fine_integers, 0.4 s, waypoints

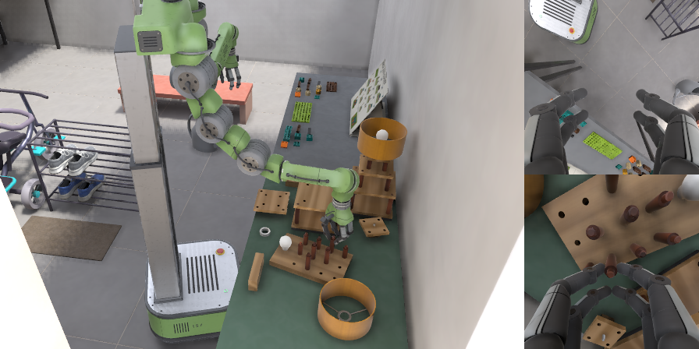R 527 -412 91, 0 0 -100, -53 85 0, 14, tips 18 -15 146, 18 14 146, -18 8 144, -18 -8 144. L 266 540 265, 0 0 -100, -37 93 0, 69, tips 18 43 147, 18 -43 147, -18 -43 146, -18 43 147. Base. Camera 48 -1525 1228, 15 79 -59, 98 -18 1
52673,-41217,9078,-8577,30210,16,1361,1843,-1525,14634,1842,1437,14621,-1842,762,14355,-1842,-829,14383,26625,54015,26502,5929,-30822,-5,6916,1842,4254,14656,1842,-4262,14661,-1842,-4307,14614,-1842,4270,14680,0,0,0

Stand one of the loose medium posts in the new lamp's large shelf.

52802,-40707,12424,-8589,30210,17,0,1843,-985,14457,1842,737,14321,-1842,778,14363,-1842,-873,14385,26602,54034,26499,5929,-30824,2,6977,1842,4258,14654,1842,-4303,14588,-1842,-4313,14607,-1842,4207,14605,4,-4,4
